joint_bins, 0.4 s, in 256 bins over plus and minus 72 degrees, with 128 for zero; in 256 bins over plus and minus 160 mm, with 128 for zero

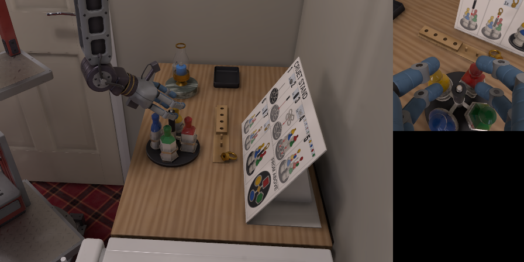R joints -42 52 131 -26 -54 87, 495 435 169, 27 73 -63, 94 -34 2, 42, tips 18 -29 147, 18 28 147, -18 28 147, -18 -28 147. Torso joints 595. Base. Camera 1194 -199 827, -54 56 -62, 72 69 0

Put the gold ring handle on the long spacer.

116 119 107 145 177 114 91 128 128 128 128 128 128 128 128 128 128 128 128 128 128 128 128
